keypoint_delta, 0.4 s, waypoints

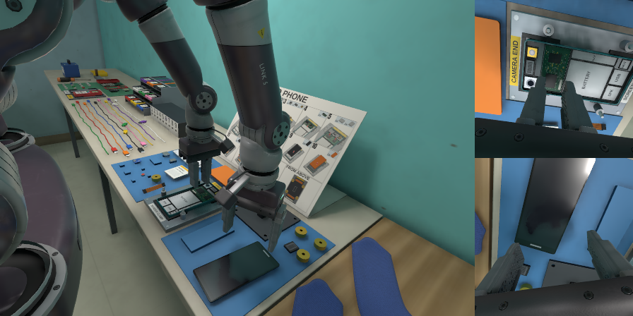R 52 358 379, 0 100 0, -89 0 45, 86. L -73 370 578, 0 100 0, -78 0 -62, 24. Base. Camera 421, 3 46 89, 100 -8 0

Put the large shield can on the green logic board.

R500500500 L497496505500500501500500501 B500500500
